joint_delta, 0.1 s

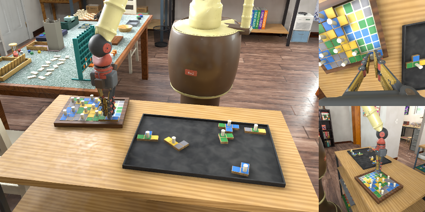R joints 18 43 29 76 1 32 -27, 636 -198 61, -1 1 -100, -15 99 1, 12. Torso joints 383. Camera 1436 409 668, -78 -37 -51, -43 90 0

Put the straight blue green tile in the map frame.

R499505502498500494500489
